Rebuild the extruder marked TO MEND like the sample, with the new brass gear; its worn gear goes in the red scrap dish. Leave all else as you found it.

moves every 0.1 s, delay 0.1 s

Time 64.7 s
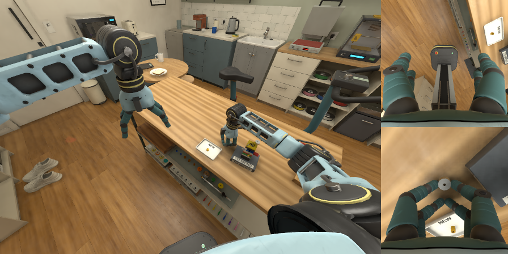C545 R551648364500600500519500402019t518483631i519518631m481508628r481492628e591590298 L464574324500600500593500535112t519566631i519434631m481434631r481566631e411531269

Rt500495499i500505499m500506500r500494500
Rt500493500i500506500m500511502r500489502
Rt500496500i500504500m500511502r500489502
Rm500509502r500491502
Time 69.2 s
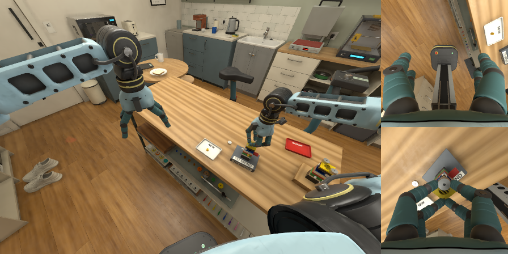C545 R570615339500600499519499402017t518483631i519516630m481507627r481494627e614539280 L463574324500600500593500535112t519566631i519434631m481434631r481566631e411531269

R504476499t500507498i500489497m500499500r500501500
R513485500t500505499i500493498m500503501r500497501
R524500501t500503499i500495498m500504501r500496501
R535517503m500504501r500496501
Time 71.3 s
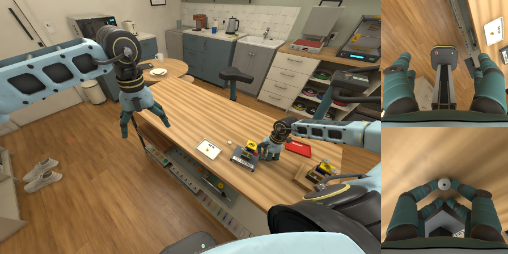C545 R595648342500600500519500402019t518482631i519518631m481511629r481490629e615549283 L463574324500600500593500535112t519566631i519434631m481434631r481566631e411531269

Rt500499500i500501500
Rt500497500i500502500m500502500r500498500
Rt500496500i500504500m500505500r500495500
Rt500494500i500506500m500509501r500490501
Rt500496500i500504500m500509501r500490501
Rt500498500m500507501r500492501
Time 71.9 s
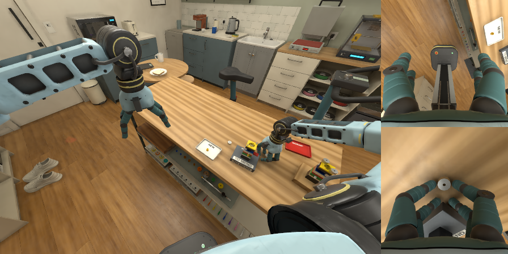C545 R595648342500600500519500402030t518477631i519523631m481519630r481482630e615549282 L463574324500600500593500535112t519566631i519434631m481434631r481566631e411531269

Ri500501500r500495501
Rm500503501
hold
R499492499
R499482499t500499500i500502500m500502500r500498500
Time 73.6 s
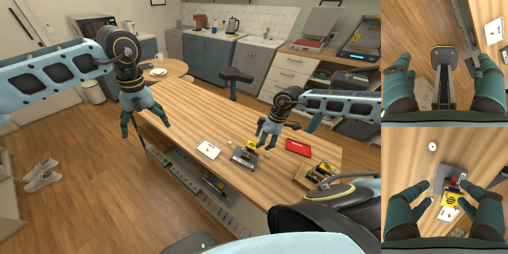C545 R576613340500600500463500407051t518467631i519534631m481534631r481466631e614533278 L463574324500600500593500535112t519566631i519434631m481434631r481566631e411531269

R477493496500520500500
R481500497500516501500
R488503497500510501500
R493503498
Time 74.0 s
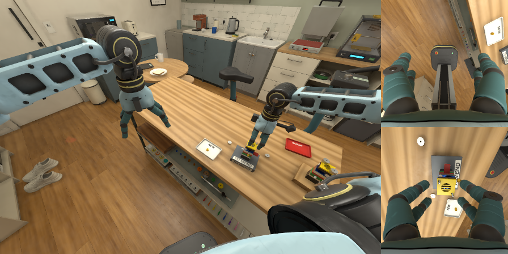C545 R570612340500600500446500416051t518467631i519534631m481534631r481466631e614535280 L463574324500600500593500535112t519566631i519434631m481434631r481566631e411531269

hold
R498500498500501500500
hold
hold
R500500499
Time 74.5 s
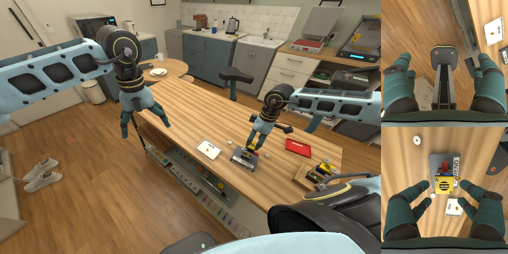C545 R569612339500600500444500417051t518467631i519534631m481534631r481466631e614536280 L463574324500600500593500535112t519566631i519434631m481434631r481566631e411531269

R500506499
R500513499
R500518498
R500519498
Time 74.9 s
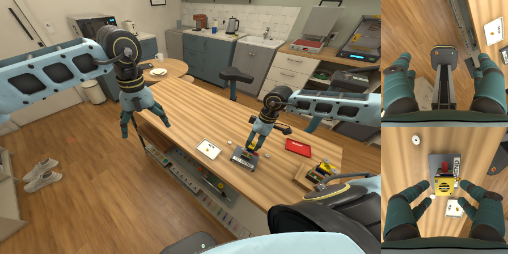C545 R569616340500600500444500417051t518467631i519534631m481534631r481466631e614538281 L463574324500600500593500535112t519566631i519434631m481434631r481566631e411531269

R500516498
R499512499
R499508499
hold
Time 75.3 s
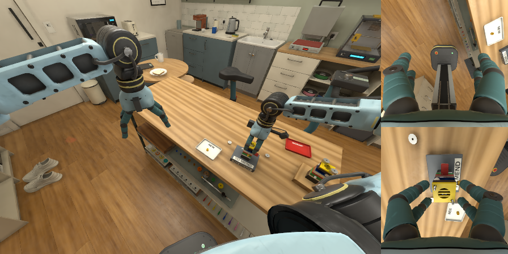C545 R569621339500600500444500417051t518467631i519534631m481534631r481466631e614540282 L463574324500600500593500535112t519566631i519434631m481434631r481566631e411531269

hold
Rt500505500i500495500m500495500r500505500
hold
Rt500505500i500495500m500495500
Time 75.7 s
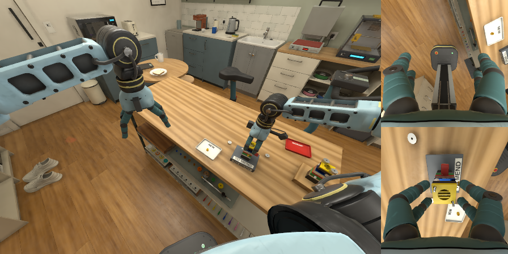C545 R569621340500600500444500417045t518470631i519531631m481531631r481469631e614541282 L463574324500600500593500536112t519566631i519434631m481434631r481566631e411531269

Rt500504500i500495500m500495500r500505500
hold
Rt500505499i500491498m500491498r500509498
R500497498
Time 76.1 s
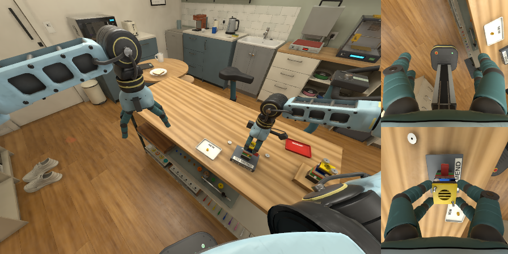C545 R569621340500600500444500417039t518473631i519528631m481527631r481473631e614541282 L463574324500600500593500535112t519566631i519434631m481434631r481566631e411531269

R500489498
R500478498i500493499r500507499
R500469498
R501465497
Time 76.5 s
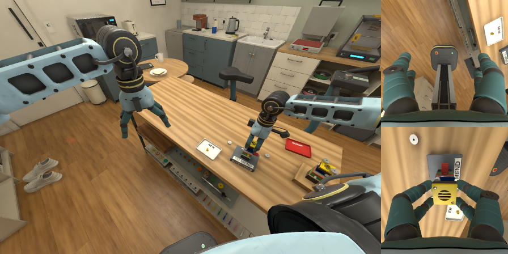C545 R569616339500600500444500417038t518473631i519527631m481527631r481473631e614537281 L463574324500600500593500535112t519566631i519434631m481434631r481566631e411531269

R509472494
R518485490
R530505484
R539523480
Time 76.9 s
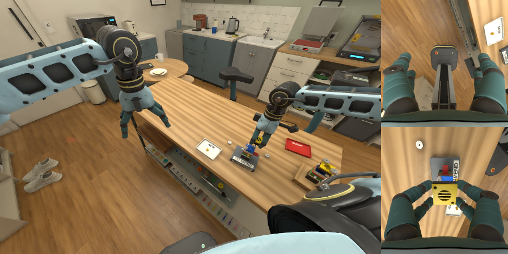C545 R574610337500600500444500417038t518473631i519527631m481527631r481473631e613530276 L463574324500600500593500535112t519566631i519434631m481434631r481566631e411531269

R542539478
R539550479
R533558482
R527561485
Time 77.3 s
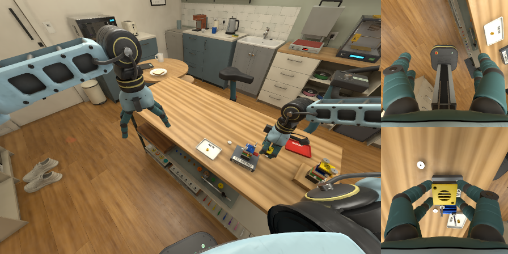C545 R587625332499600500443500418038t518473631i519527631m481527631r481473631e613528273 L463574324500600500593500535112t519566631i519434631m481434631r481566631e411531269

R519558489
R512552492
R506541495
R503530496
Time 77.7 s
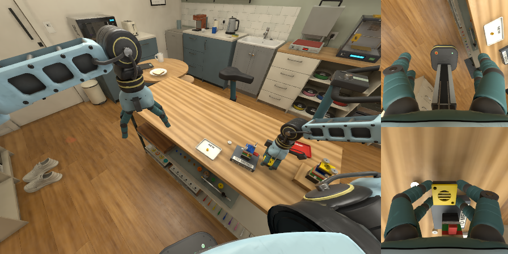C545 R592642329500600500444500417038t518473631i519527631m481527631r481473631e614535277 L463574324500600500593500535112t519566631i519434631m481434631r481566631e411531269

R501520497
R500513498
hold
R500503499
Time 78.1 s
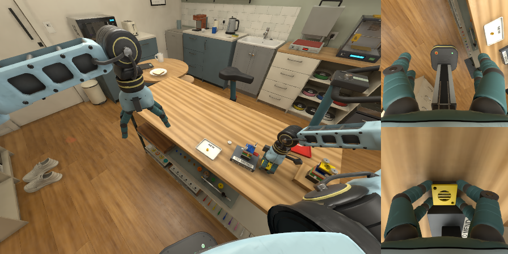C545 R592648328500600500444500417038t518473631i519527631m481527631r481473631e615539279 L463574324500600500593500535112t519566631i519434631m481434631r481566631e411531269

hold
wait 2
Rt500502499i500497499m500497499r500504499
Rt500499500i500499500m500499500r500499500
Rt500498500i500502500m500502500r500498500
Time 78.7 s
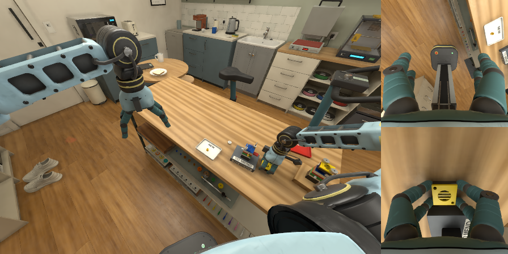C545 R592648329500600500444500417039t518472631i519528631m481527631r481472631e615539279 L463574324500600500593500536112t519566631i519434631m481434631r481566631e411531269

Rt500496500i500504500m500504500r500496500
Rt500494500i500507500m500507500r500495500
hold
hold
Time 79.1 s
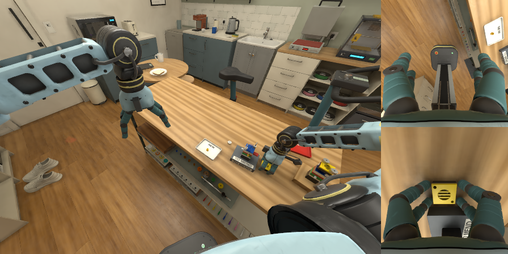C545 R592648329500600500444500417050t518467631i519533631m481533631r481467631e615539279 L463574324500600500593500535112t519566631i519434631m481434631r481566631e411531269

Rt500499500i500501500
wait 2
R499494499
R499484499
R496470501500499500500t500512500i500488500m500488500r500512500
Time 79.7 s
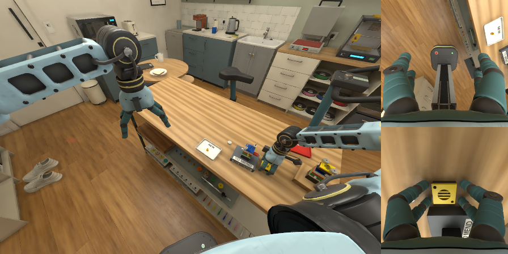C545 R592648329500600500444500417052t518466631i519534631m481534631r481466631e615538279 L463574324500600500593500535112t519566631i519434631m481434631r481566631e411531269

R492455504500497500500
R486444509500496500500t500512500i500488500m500488500r500512500
R480439513500495500500t500502499i500496499m500496499r500504499
R475439516499494500500t500505499i500491498m500492498r500509498e499492493
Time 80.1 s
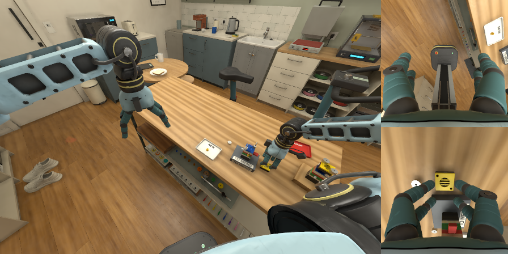C545 R590634331500600501446501416028t518478631i519522631m481523631r481478631e614530275 L463574324500600500593500535112t519566631i519434631m481434631r481566631e411531269

R473443518499493500500t500501500i500499500m500499500r500502500e501501497
R475451517499493500500t500504500i500495499m500495499r500506499
R479463514500494500500t500501501i500500501m500500501r500499501
R485476509t500502500i500497500m500497500r500503500
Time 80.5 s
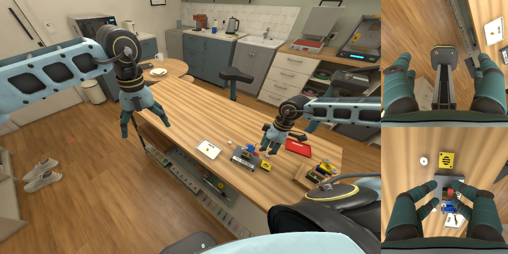C545 R582616336501600500452500412021t518481630i519518630m481519630r481483630e614530275 L463574324500600500593500536112t519566631i519434631m481434631r481566631e411531269

Rt500499501i500502501m500502501r500498501
Ri500501501m500501501
hold
hold
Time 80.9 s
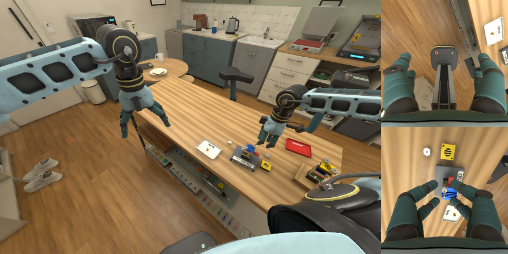C545 R579612338500600500454500411022t518480631i519519631m481519631r481482631e614531275 L463574324500600500593500535112t519566631i519434631m481434631r481566631e411530269

hold
R499508500
R499517500500500501500
R499524499
R499526499
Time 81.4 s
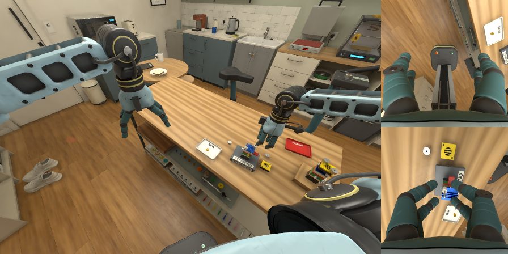C545 R579615339500600500454500411022t518480632i519519631m481519631r481481631e614533277 L463574324500600500593500535112t519566631i519434631m481434631r481566631e411530269

R499523499
R499518498
hold
hold
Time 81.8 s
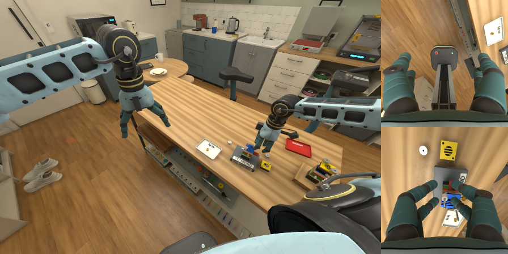C545 R579622339499600500454499411022t518480632i519519631m481519631r481481631e614536278 L463574324500600500593500535112t519566631i519434631m481434631r481566631e411530269

R500501498
Rt500506500i500494500m500494500r500505500
hold
Rt500506500i500494500m500494500r500505500
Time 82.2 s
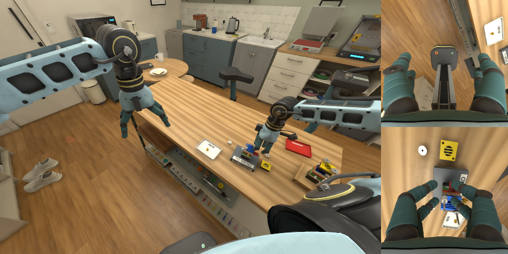C545 R579623338500600500454500411017t518483632i519516631m481517631r481483631e614536279 L463574324500600500593500536112t519566631i519434631m481434631r481566631e411530269

Rt500503499i500497499m500497499r500502499
Rt500506497i500492497m500492497r500507497
Rt500502499i500497499m500497499r500502499
R499497499t500504499i500494498m500493498r500507498
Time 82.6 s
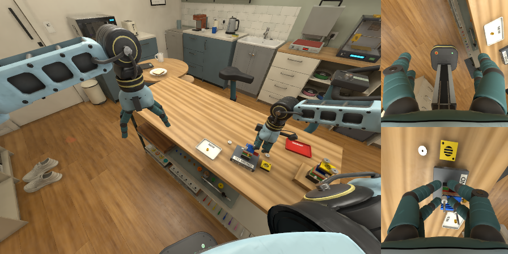C545 R579623338500600500454500411004t518490630i519510630m481512630r481487630e614536279 L463574324500600500593500535112t519566631i519434631m481434631r481566631e411530269

R500489499t500506498i500491496m500489495r500511496
R500478499i500491496m500488495r500512496
R500467499t500496502i500505502m500500501r500500501
R500462499i500506503r500500501
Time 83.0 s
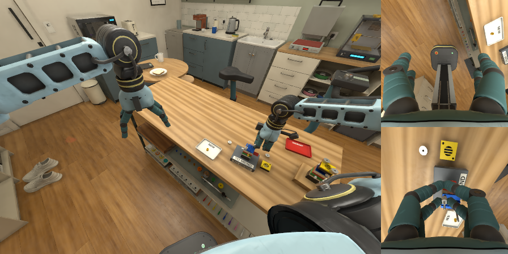C545 R579620338500600500454500411000t518493629i519505628m481511630r481488630e614533277 L463574324500600500593500535112t519566631i519434631m481434631r481566631e411530269

R501468501m500500501
R503480505r500502500
R508500513
R513519522
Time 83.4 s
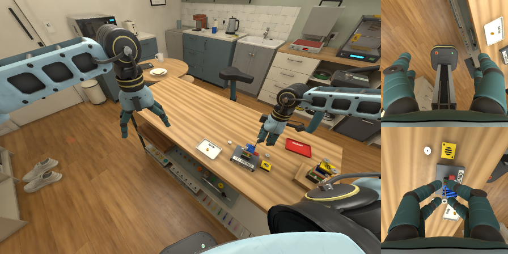C545 R580610340499600500454500411006t518488631i519511631m481513632r481487632e614532276 L463574324500600500593500536112t519566631i519434631m481434631r481566631e411531269

R517536529m500498499r500502500
R519549532
R518558531m500497499r500503499
R517563527
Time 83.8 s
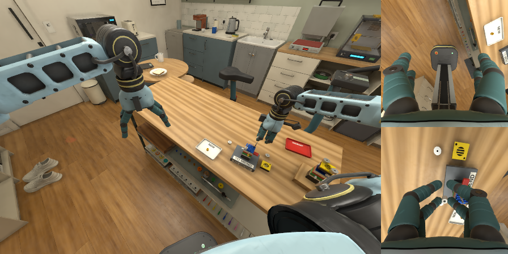C545 R585622349499600499455499411006t518488631i519511631m481513632r481487632e615547283 L463574324500600500593500535112t519566631i519434631m481434631r481566631e411530269

R513561520
R509554513m500497499
R504542507
R502531503
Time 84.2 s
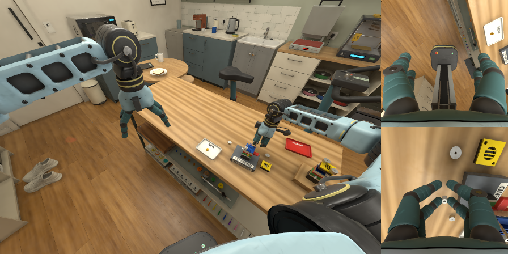C545 R589640356499600499454499411006t518488631i519511631m481513632r481488632e612565286 L463574324500600500593500535112t519566631i519434631m481434631r481566631e411530269

R500521501m500497498
R500514499m500496498r500503498
hold
hold
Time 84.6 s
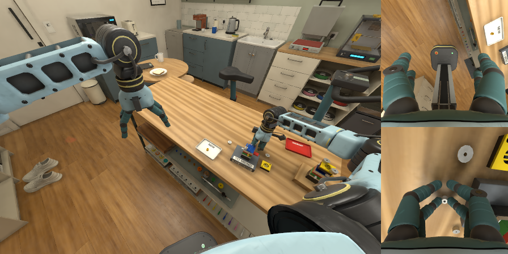C545 R589647357499600500454499411006t518488631i519511631m481512631r481488631e611569287 L463574324500600500593500535112t519566631i519434631m481434631r481566631e411530269

hold
R499499499r500504499
Rm500496499
hold
hold
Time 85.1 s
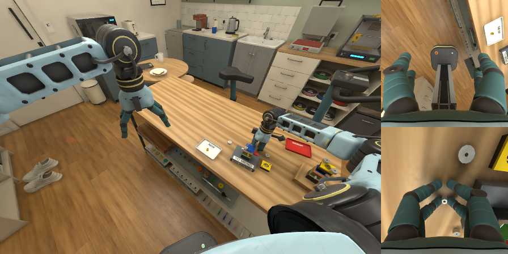C545 R589648357499600500454500411006t518488631i519511631m481512631r481488631e611569287 L463574324500600500593500535112t519566631i519434631m481434631r481566631e411530269

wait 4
Rr500505499
Rm500495499
Rt500494500i500506500m500501499r500499499
Rt500493500i500508500m500504499r500495499
Rm500505499r500494499
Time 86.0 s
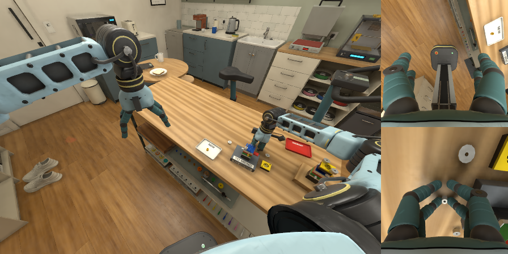C545 R589648357499600500454500411012t518485631i519514631m481513631r481487631e611569287 L463574324500600500593500535112t519566631i519434631m481434631r481566631e411530269

Rm500505500r500495500
Rm500504500r500496500
hold
hold
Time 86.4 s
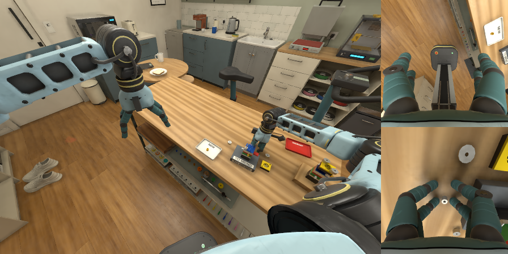C545 R589648357499600500454500411021t518481631i519519631m481519631r481481631e611570287 L463574324500600500593500535112t519566631i519434631m481434631r481566631e411530269

hold
R500498499
R500490499
R500479498
R499464498
R498451497
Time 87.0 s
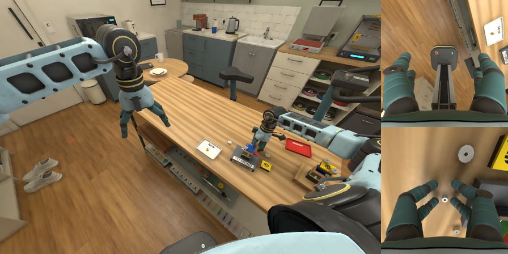C545 R589644357499600500454500411021t518481631i519519631m481519631r481481631e612566286 L463574324500600500593500535112t519566631i519434631m481434631r481566631e411530269

R493443495
R487439491
R477441486
R469446481
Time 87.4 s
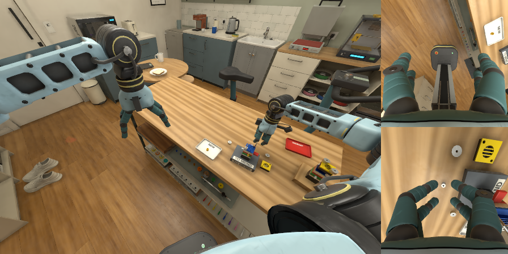C545 R587627356500600500454500411021t518481631i519519631m481519631r481481631e614554285 L463574324500600500593500535112t519566631i519434631m481434631r481566631e411530269

R459456476
R453466472
R449477470
R450486471500500500500
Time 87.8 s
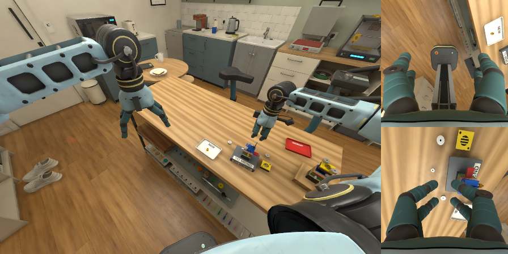C545 R574613349500600500454500411021t518481631i519519631m481519631r481481631e615549284 L463574324500600500593500535112t519566631i519434631m481434631r481566631e411530269

R457494475
R467500481
R480501488
R490501493
